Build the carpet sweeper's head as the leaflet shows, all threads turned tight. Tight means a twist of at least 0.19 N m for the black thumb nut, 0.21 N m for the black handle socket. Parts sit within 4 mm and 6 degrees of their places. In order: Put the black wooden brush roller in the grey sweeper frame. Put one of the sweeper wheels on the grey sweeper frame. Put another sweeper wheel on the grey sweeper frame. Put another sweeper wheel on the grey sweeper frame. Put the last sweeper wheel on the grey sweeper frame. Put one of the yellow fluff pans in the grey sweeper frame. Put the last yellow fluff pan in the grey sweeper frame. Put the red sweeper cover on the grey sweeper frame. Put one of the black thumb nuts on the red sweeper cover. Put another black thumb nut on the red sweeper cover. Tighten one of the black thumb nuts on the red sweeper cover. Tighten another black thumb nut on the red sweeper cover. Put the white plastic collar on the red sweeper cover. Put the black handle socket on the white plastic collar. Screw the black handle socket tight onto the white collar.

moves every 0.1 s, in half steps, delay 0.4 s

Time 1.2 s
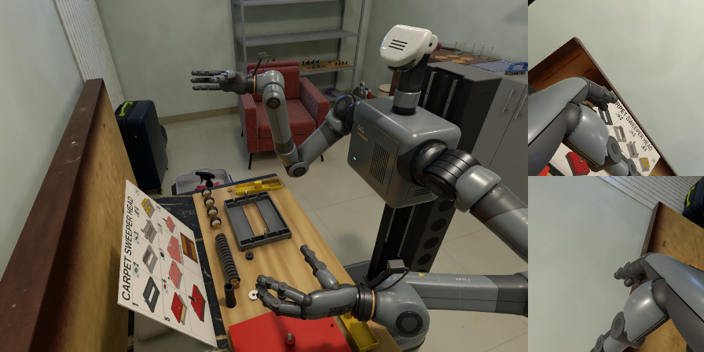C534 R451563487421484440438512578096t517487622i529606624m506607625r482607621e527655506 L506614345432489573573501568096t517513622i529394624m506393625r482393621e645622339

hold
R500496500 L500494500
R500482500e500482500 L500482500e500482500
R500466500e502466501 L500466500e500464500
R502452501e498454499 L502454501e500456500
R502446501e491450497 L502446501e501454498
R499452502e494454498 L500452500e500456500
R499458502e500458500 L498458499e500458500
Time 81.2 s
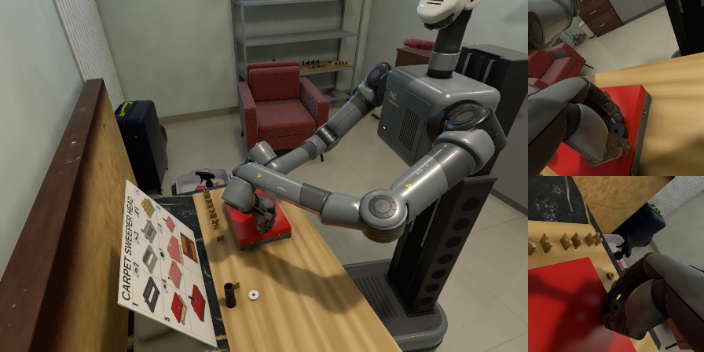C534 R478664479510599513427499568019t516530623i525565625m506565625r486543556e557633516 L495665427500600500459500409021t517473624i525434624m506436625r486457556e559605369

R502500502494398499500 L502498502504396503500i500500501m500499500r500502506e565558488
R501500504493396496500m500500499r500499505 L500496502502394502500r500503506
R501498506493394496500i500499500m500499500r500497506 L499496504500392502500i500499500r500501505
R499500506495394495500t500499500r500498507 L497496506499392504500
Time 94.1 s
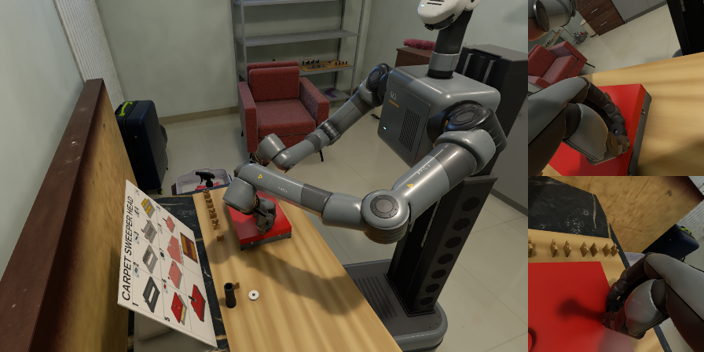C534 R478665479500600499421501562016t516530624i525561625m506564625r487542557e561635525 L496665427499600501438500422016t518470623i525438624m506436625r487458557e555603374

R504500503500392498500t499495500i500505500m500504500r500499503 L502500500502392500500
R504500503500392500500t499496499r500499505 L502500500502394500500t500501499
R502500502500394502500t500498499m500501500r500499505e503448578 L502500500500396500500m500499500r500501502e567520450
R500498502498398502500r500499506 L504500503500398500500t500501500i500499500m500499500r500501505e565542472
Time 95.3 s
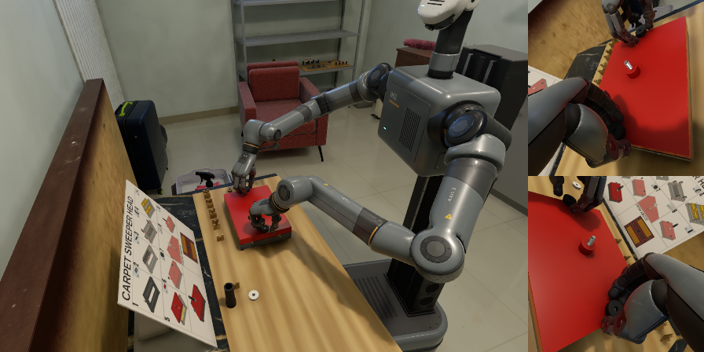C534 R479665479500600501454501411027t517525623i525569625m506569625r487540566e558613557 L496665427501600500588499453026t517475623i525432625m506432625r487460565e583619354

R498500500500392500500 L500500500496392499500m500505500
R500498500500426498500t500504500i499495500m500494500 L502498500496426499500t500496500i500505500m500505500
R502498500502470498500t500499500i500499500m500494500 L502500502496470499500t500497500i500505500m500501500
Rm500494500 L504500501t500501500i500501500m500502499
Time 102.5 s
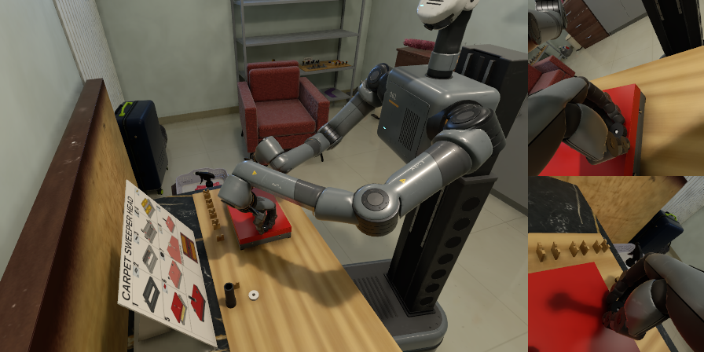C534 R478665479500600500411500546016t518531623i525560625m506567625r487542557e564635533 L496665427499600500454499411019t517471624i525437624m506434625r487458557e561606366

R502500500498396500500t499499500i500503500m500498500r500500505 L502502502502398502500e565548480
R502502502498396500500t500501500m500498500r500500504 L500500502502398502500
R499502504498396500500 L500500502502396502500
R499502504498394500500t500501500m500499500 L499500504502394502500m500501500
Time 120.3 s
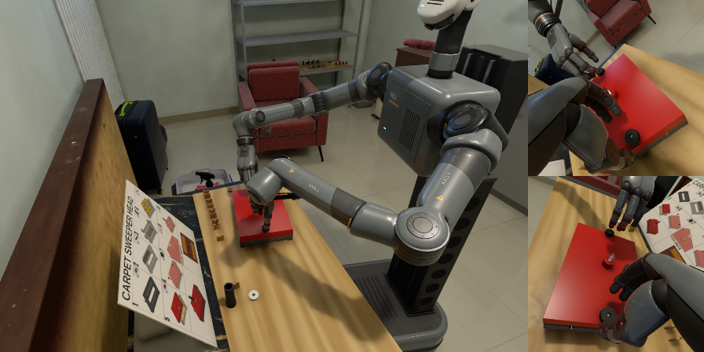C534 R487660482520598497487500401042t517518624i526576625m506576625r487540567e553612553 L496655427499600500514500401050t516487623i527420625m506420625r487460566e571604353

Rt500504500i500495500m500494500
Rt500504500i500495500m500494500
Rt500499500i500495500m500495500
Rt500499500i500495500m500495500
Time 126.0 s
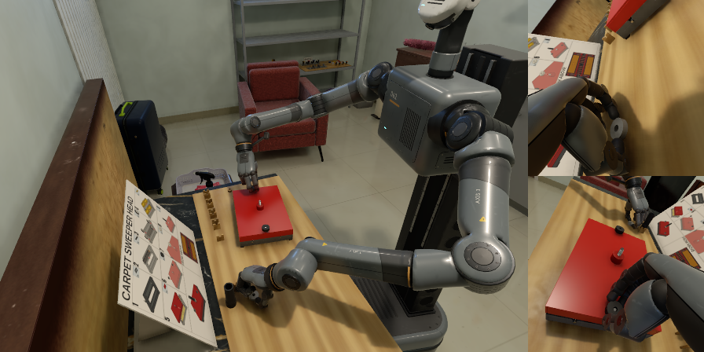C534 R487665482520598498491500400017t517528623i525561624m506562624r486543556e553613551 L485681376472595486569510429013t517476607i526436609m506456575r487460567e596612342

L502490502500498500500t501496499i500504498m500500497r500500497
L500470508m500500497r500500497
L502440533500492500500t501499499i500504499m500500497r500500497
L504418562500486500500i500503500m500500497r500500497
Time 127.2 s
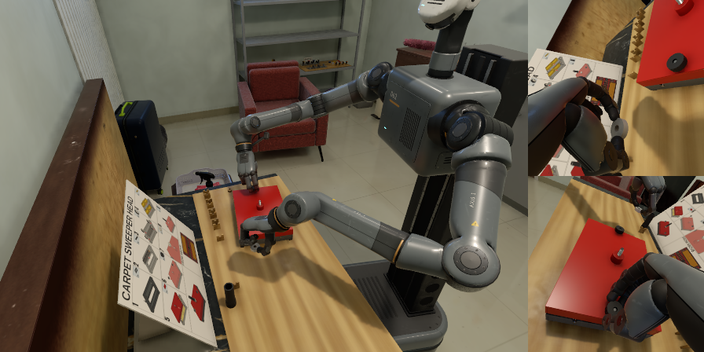C534 R487665482520598498491500400017t517528623i525561624m506562624r486543556e553613551 L487656405477595480585510448011t517474608i525437609m506456568r487459560e590622353

L507502622498472500500e443512605
L505504609498474500500e456506601
L504512574500482500500e476504571
L503520539500492500500
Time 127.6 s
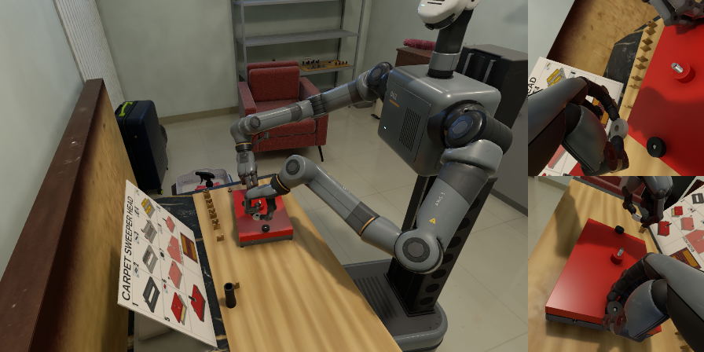C534 R487665482520598498491500400017t517528623i525561624m506562624r486543556e553613551 L489654433482595475595510470010t517473608i525437609m506456566r487458558e577631374

L502516513500498500500
L501506504502500500500t500499499i500503499
Lt500500499m500501502r500501502
Rm500493497 Lm500501503
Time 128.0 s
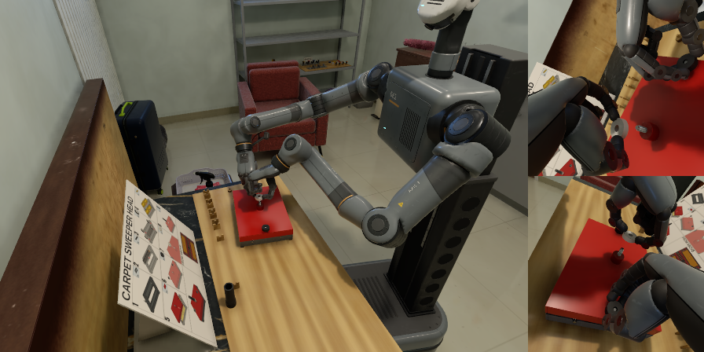C534 R487665482520598498491500400017t517528623i525561625m506562624r486543556e553614551 L490656453487595472599509486010t517473608i525437609m506455565r486457557e571632390

Lr500501503
Lm500500502
L498500498
hold
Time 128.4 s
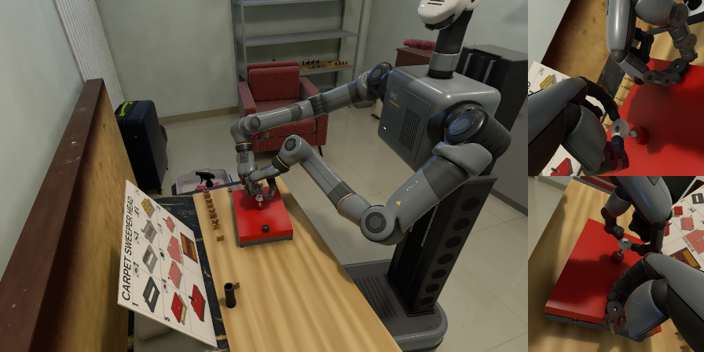C534 R487665482520598498491500400017t517528623i525561625m506562624r486543556e553614551 L490657454487595472599510486010t517474608i525437609m506456566r487458558e571632391

hold
L500502500
hold
hold
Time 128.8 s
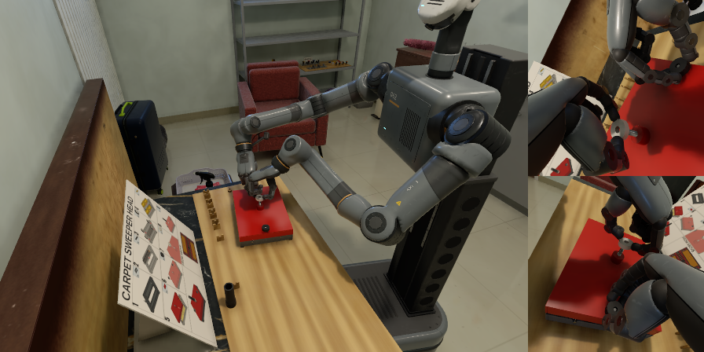C534 R487665482520598498491500400017t517528623i525561624m506562624r486543556e553614551 L490657453487595472599510486010t517474607i525437609m506456568r487458561e571632390

L496506499497500483500
L494512501496500469500e469476521
L495510503497500475500e470474508
L500506502e484484497
L502506498e495494493
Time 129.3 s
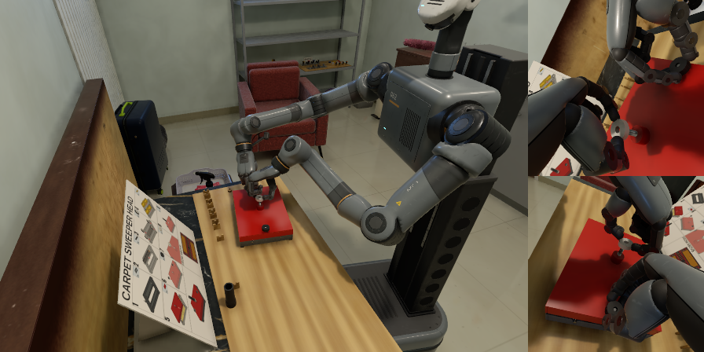C534 R487665482520598498491500400017t517528623i525561624m506562624r486543556e553614551 L490658453487595472599510486010t517474607i525437609m506456568r487458561e571632390

L500508500
hold
hold
L500500500
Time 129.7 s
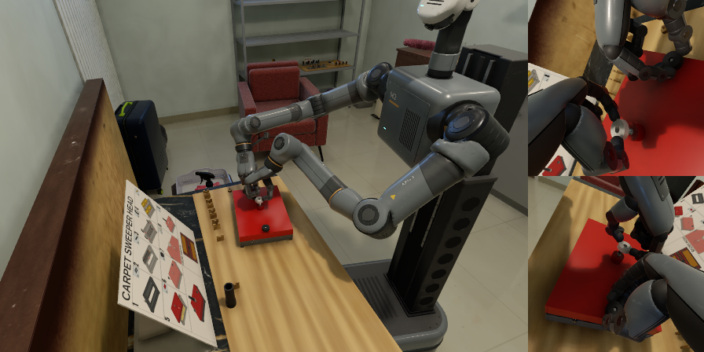C534 R487665482520598498491500400017t517528623i525561624m506562624r486543556e553614551 L490660454502595470599494486010t517474607i525437609m506456568r487458561e566628393

hold
L500502500
L498510500
L498516500
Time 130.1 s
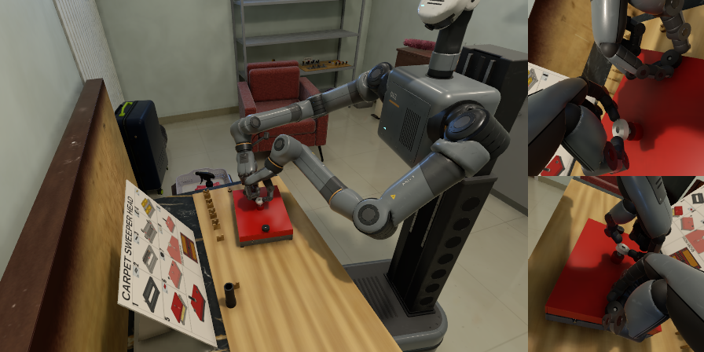C534 R487665482520598498491500400017t517528623i525561624m506562624r486543556e553614551 L490661454502595470599494486010t517474607i525437609m506456568r487458561e566628392

L498516500
L498512500
L500508500500498500500
L500504500
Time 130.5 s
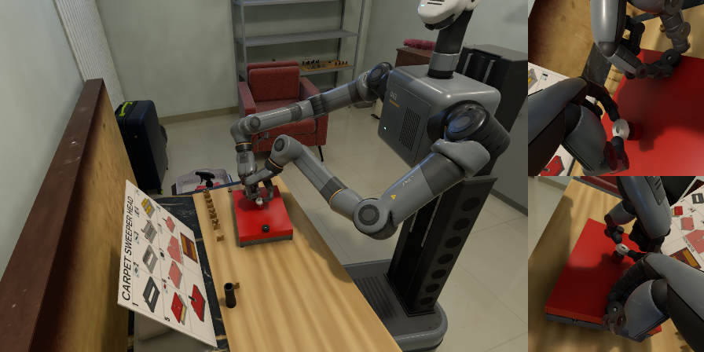C534 R487665482520598498491500400017t517528623i525561624m506562624r486543556e553613551 L490662453502595470599494486010t517474607i525438609m506456568r487458561e566628392

hold
Lt500498499
hold
L498500500t500499500i500501500
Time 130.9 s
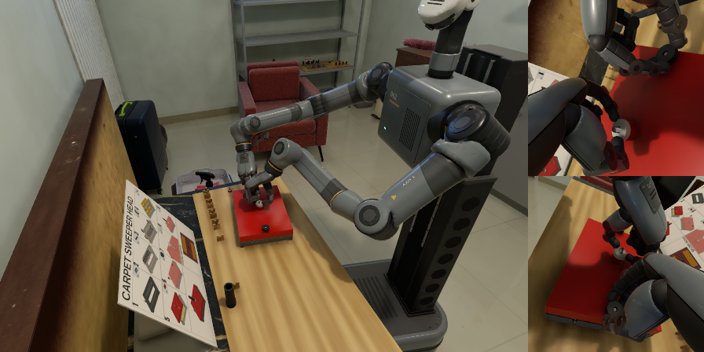C534 R487665482520598498491500400017t517528623i525561624m506562624r486543556e553613551 L490664453502595470599494487010t517474607i525438609m506456568r487458561e567629393

Lt500501500i500499500
L498500498t500502500
Lt500503500i500498500
L500498500t500503500i500497500
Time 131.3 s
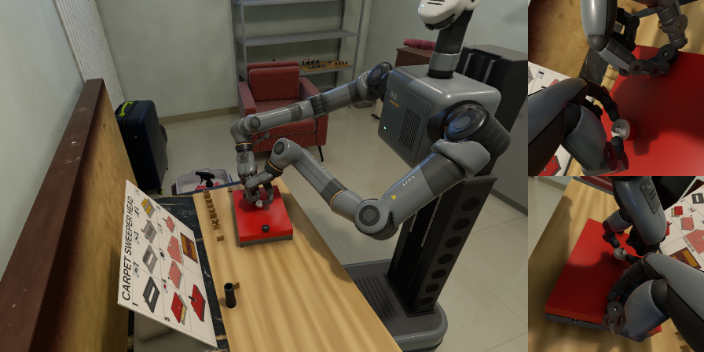C534 R487665482520598498491500400017t517528623i525561624m506562624r486543556e553614551 L490664453502595470599494487010t516474607i525438609m506456568r487458561e567629393

L500494502t501507500i501491500m500500503r500501502
L500488502t501505500i501491500m500500505r500501504
L500482500t501500500i500496500m500500505r500501505
L500468500t500503500i500495500
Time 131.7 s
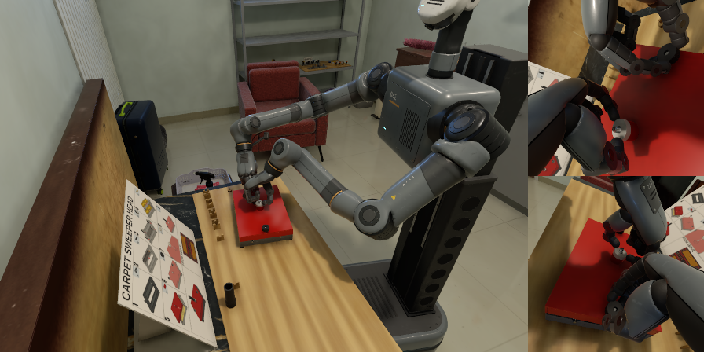C534 R487665482520598498491500400017t517528623i525561624m506562624r486543556e553613551 L490664453502595470599494487013t516476608i526436609m506456568r487458561e567629392

L500458500t500505502i500493502m500500502
L500464500r500500501
L500478500
L500490500i500499500
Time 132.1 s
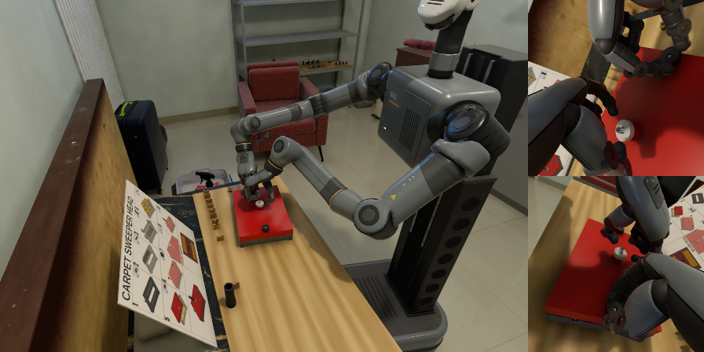C534 R487665482520598498491500400017t517528623i525561624m506562624r486543556e553613551 L490661453502595470599494487021t517480608i526428609m506456573r487460565e566628392

hold
hold
hold
Lt500501500i500499501m500500501
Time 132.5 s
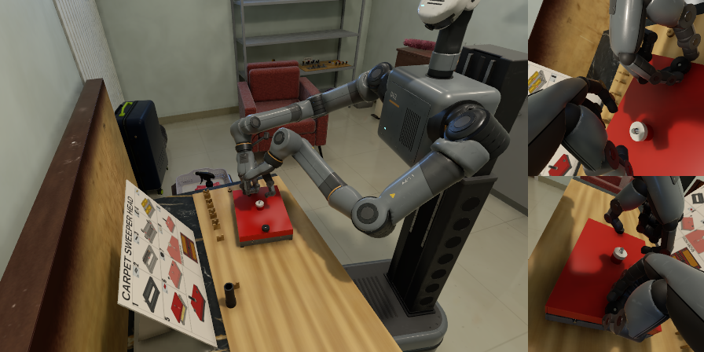C534 R487665482520598498491500400017t517528623i525561624m506562624r486543556e553613551 L490654453502595470599494487030t517486609i527421611m506456575r487460566e565627393

Lt500504506i500493508m500499511
Lt500513512i501483513m500490531
Lt500522512i502478511m500462546
Lt500520506i501483504m500441536
Li501494501m500456518
Lt501506499i500498499m500474501
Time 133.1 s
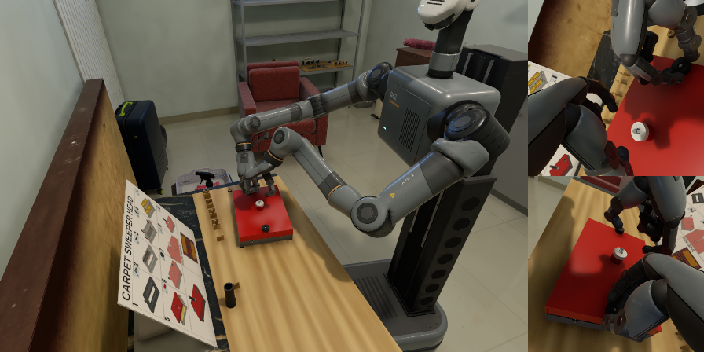C534 R487665482520598498491500400017t517528623i525561624m506562624r486543556e553613551 L490654453502595470599494487036t517489613i527416616m506456582r487460567e565627393

Lm500488499
hold
hold
L498500489502496500500t500495502i499510502m500508500
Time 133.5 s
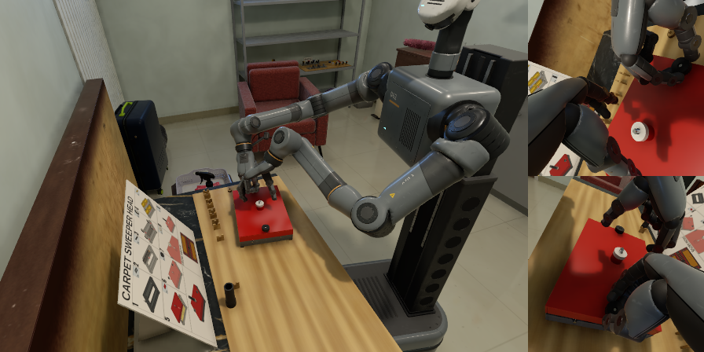C534 R487665482520598498491500400017t517528623i525561624m506562624r486543556e553613551 L490654453502595470599494487094t517510622i529396624m506402626r487460567e565627393

L493500474502492500500t500489502i498516502m500512500
L487500440506486503500i499515501m500512500
L479500408509478504500t500489501i499510500m500512500
L475500387511474504500i499510500m500512500e526506440
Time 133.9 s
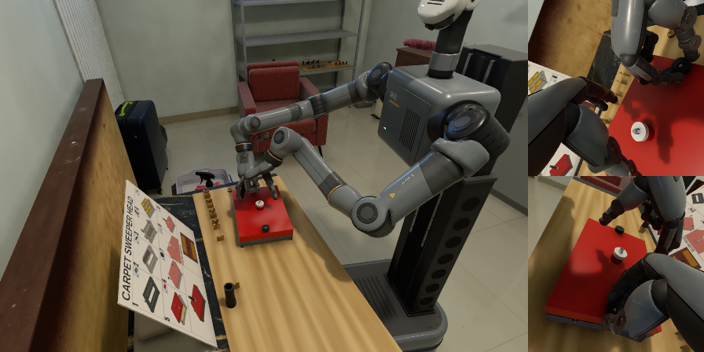C534 R487665482520598498491500400017t517528623i525561624m506562624r486543556e553613551 L490654453502595470599494487096t517513622i529395623m506393625r487460567e565627392

L475500379511470506500i499511500m500512500e528502438
L474500375511468506500t499496499i499510500m500512500
L472500374513470507500t499493499i499510500m500512500
L474500373513470505500t500492500i499506500m500505500
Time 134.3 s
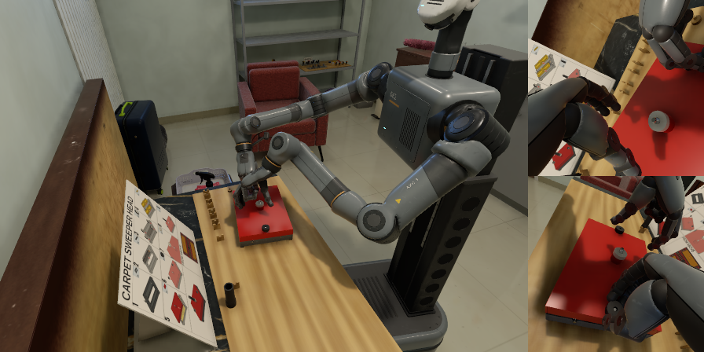C534 R487665482520598498491500400017t517528623i525561624m506562624r486543556e553614551 L486654438504597476600496500071t517499626i527413625m506410625r487460567e569628383

L474500373511470504500t500492500m500505500
L474500375511470506500t500490500
L473500377511470506500t500490500e515490466
L476500383511470506500t500499499i500502499m500502499e510486471
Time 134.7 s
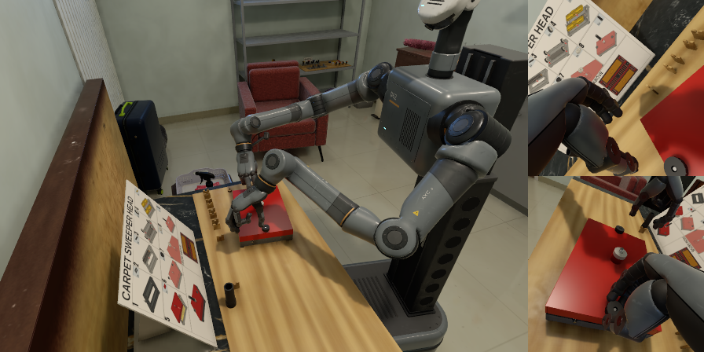C534 R487665482520598498491500400017t517528623i525561624m506562624r486543556e553614551 L481654415504599485598500519053t517494624i526424625m506423625r487460567e574629375

L477498398509474506500t500496499i500504499m500503499r500500498
L487500432506482503500t500498500i500501500m500501500r500500501
L493500462502490502500t500493499i500501500m500501500r500500499
Lt500498500i500498500m500498500r500500501
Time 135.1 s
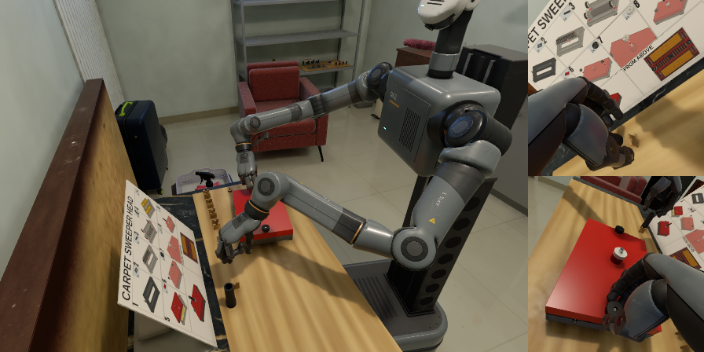C534 R487665482520598498491500400017t517528623i525561624m506562624r486543556e553614551 L475654384502600496590500544037t517482624i526428625m506428625r487460567e579627365

L498500498m500498500
hold
hold
hold
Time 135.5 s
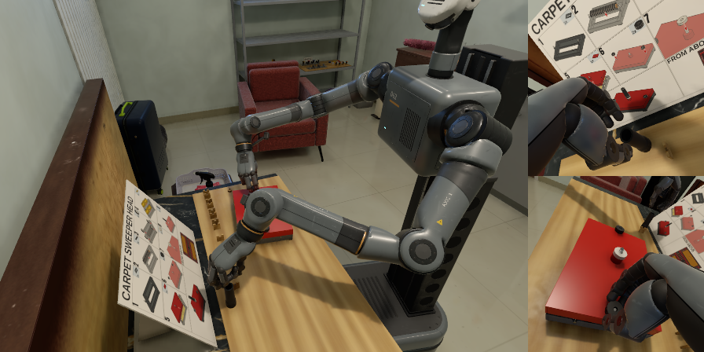C534 R487665482520598498491500400017t517528623i525561624m506562624r486543556e553613551 L472654371500600500584500554031t517478623i526430625m506430624r487460566e580626364

hold
L500498502
hold
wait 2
L498516500
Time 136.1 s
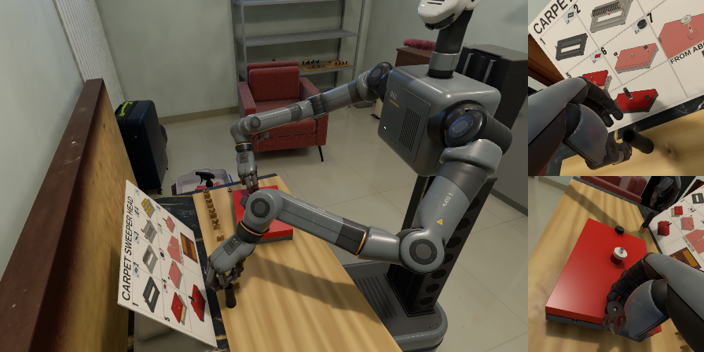C534 R487665482520598498491500400017t517528623i525561624m506562624r486543556e553613551 L472654371500600500584500554033t517478623i526428624m506428624r487460567e579626364

L498530500
L498534500
L498532500
L500528500
L500524500t500497500i500502500m500502500
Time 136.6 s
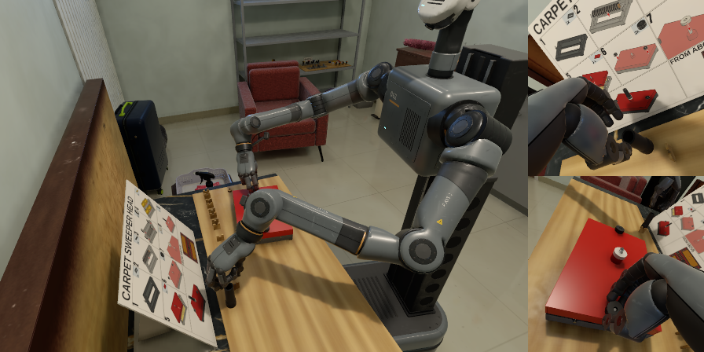C534 R487665482520598498491500400017t517528623i525561624m506562624r486543556e553613551 L472656372500600500584500554034t517478623i526428624m506428624r487460567e580626365

L500518500t500495500i500504500m500504500
L500512500m500504500
Lt500496500i500504500m500504500
Lt500496500i500504500m500504500
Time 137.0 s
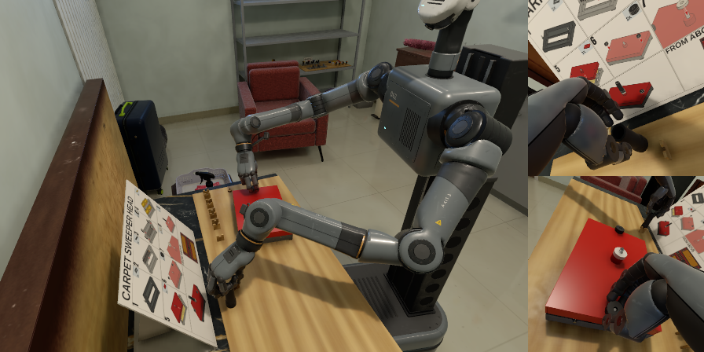C534 R487665482520598498491500400017t517528623i525561624m506562624r486543556e553613551 L471663371500600500584500554033t517478623i526428624m506428624r487460567e580628366

Li500504500m500504500
Lt500497500i500504500m500504500
Lt500501500i500499500m500504500
Lt500497500i500501500m500501500
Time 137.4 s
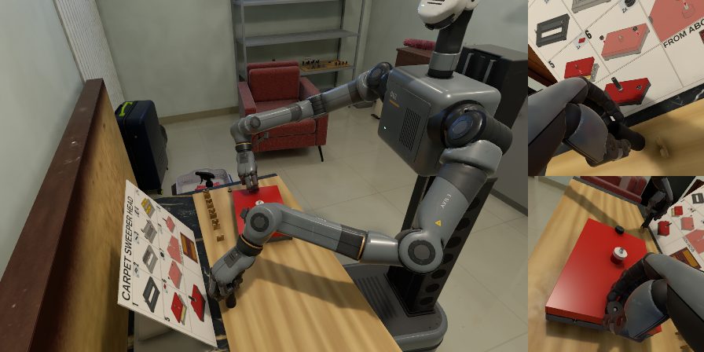C534 R487665482520598498491500400017t517528623i525561624m506562624r486543556e553613551 L471665371500600500584500554023t517473623i525433624m506433624r487460567e581628366

Lt501492498i500503499m500502499r500500498
L502490502t501489497i500504499r500500497
L503474507t501493498
L506444524t500493498i500504499m500504498r500500497
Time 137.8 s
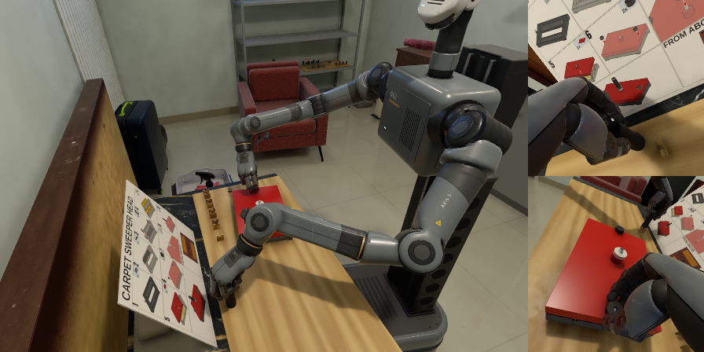C534 R487665482520598498491500400017t517528623i525561624m506562624r486543556e553613551 L471665371500600500584500554020t517472624i525435625m506436625r487460567e581628366

L509422547r500500497
L517410579500502500500t501491498i500506499m500505498r500500497e478490510
L524412605t501490497m500505498r500500497e472492519
L528432618500504498500t502488497i499506498m500506498
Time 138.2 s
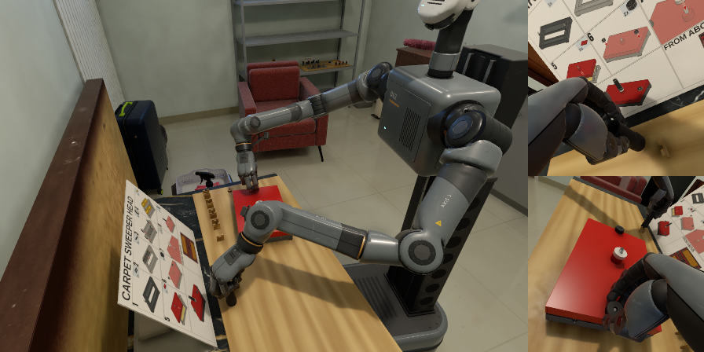C534 R487665482520598498491500400017t517528623i525561624m506561624r486543556e553613551 L472661372500600500584500554018t517470623i525435625m506435625r487460564e580628366

L527454623500504498500r500499497
L527478623500504498500i499507498
L527492623
L529500622500504500500r500499499
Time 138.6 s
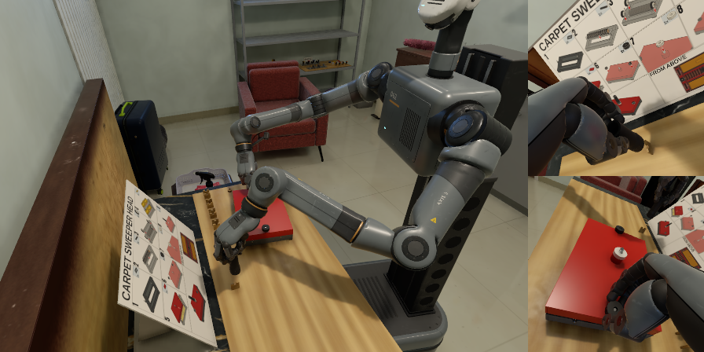C534 R487665482520598498491500400017t517528623i525561624m506561624r486543556e553614551 L476643390499600500585501553017t517470623i525436625m506436624r487460560e575626370

L529500622e479502555
L529500622500504498500e476498559
L527498621e471488555
L525502613500504500500e464472538
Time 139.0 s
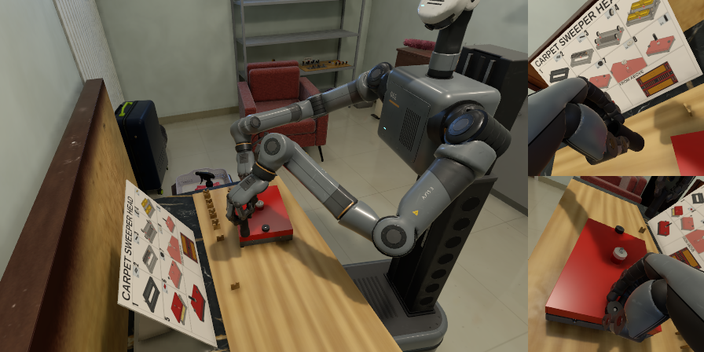C534 R487665482520598498491500400017t517528623i525561624m506561624r486543556e553613551 L482638417500600500586500551017t517470623i525436624m506436624r487459558e570628382

L522504598e461462521
L516512566e472468509
L508518534e489486504
L502514511
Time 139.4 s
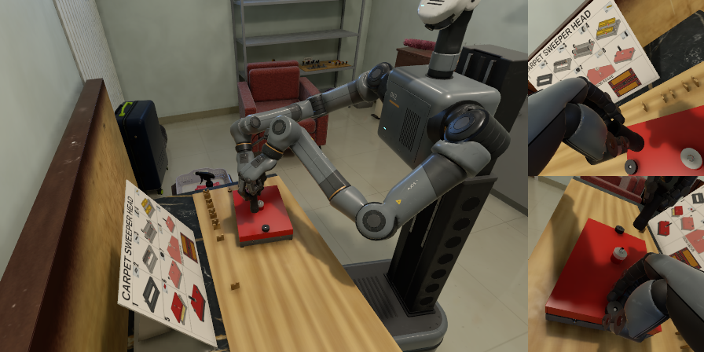C534 R487665482520598498491500400017t517528623i525561624m506562624r486543556e553614551 L488638443500600500587500549017t517470623i525436625m506436624r487458557e563625393

hold
L500500500
hold
hold
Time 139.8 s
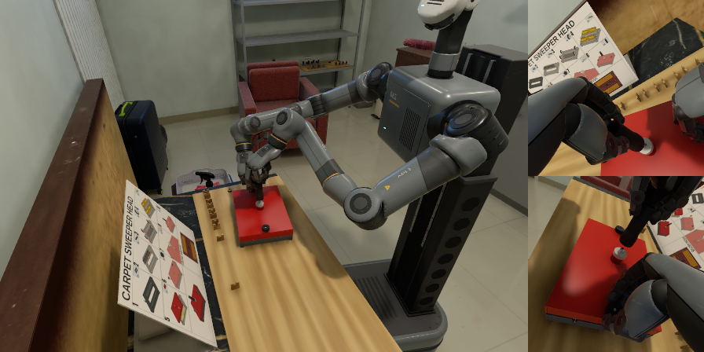C534 R487665482520598498491500400017t517528623i525561624m506562624r486543556e553613551 L491641455500600499588501548017t517470623i525436625m506436624r487458557e560621394

L500504500504502503500
L502510500505502505500
L502510498
L500508500500500502500
L498508500
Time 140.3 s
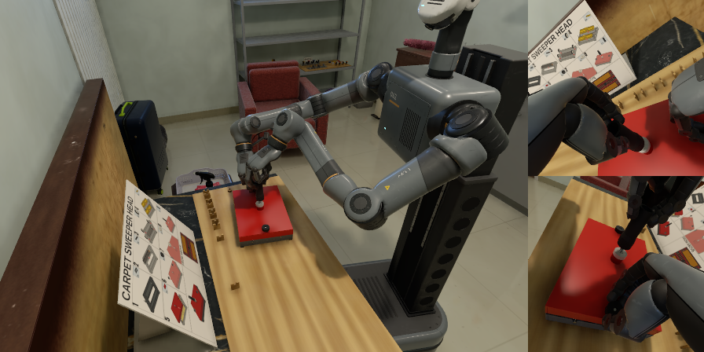C534 R487665482520598498491500400017t517528623i525561624m506562624r486543556e553613551 L491641456500600500588500548017t517470623i525436625m506436624r487458557e560622394

L500508500
hold
hold
hold
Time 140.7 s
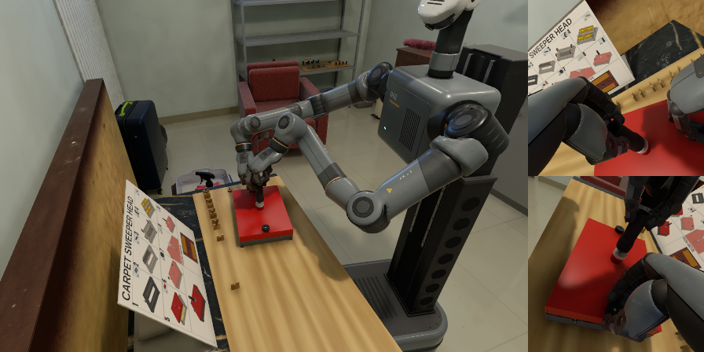C534 R487665482520598498491500400017t517528623i525561624m506562624r486543556e553613551 L491643456497600502588502547017t517470623i525436625m506436624r487458557e561623393

L500504502t502486496m500507498r500499499
L500506502500508500500i499508498
L500506500500548500500t502485496
L500502498502592500500m500507497e518490410
L502500498502614500500
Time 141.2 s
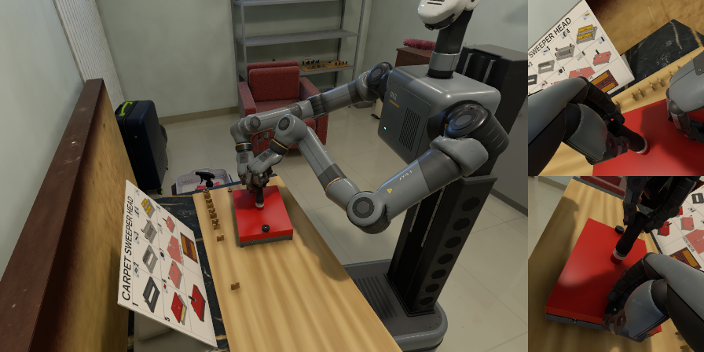C534 R487665482520598498491500400017t517528623i525561624m506562624r486543556e553613551 L491644456497600502588502547017t517470623i525436625m506436624r487458557e562623393

L502500498500618500500
L500502498500618500500
L500502498502618498500
L500500498502614498500
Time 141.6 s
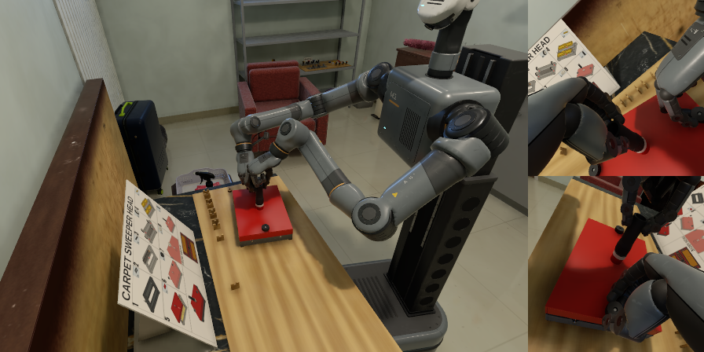C534 R487665482520598498491500400017t517528623i525561624m506561624r486543556e553613551 L491645456498600503600502503016t517470623i525436625m506437624r486457556e565621378

L498500498502610500500
L496502497500608500500
L496500497500610498500
L498500500500614498500
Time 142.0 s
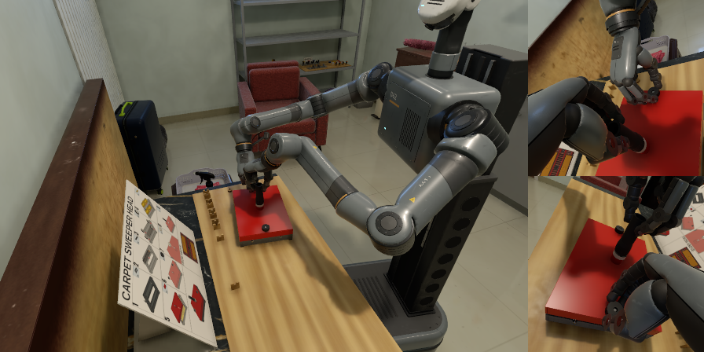C534 R487665482520598498491500400017t517527623i525560624m506561624r486543556e553613551 L492645456500600503574502433016t517470623i525436625m506437624r486457556e565614368

L498500500500618498500
L498500502500618498500
L498502502500614500500t500487496m500506498
L500500502498596500500t500494498i500504499m500503499
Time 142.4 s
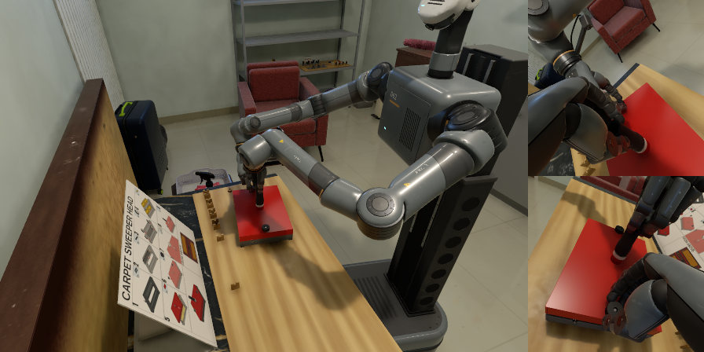C534 R487665482520598498491500400017t517528623i525560624m506561624r486543556e553614551 L491645455502600502492502400016t518469623i525436625m506437624r486457556e553602378

L500500502496570499500t500501500i500501500m500499500
L500500500498522500500i500499500e498478540
L502500498498466500500t500501500i500498500m500498500
L503502496498432500500t499501500i500498500m500498500
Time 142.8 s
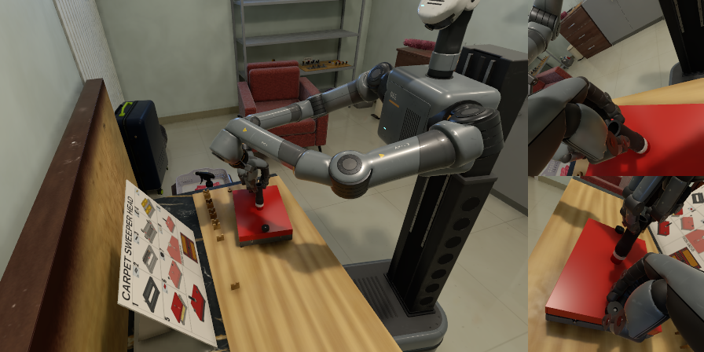C534 R487665482520598498491500400017t517528623i525560624m506561624r486543556e553613551 L491645455502600501426503433016t518469623i525436625m506437624r486457556e545594399

L503500496500412500500t500503500i500497500m500497500e521544374
L504500499500398500500
L504500501500392500500i500498500r500500501
L504500501500390500500t500501500m500499500r500501505
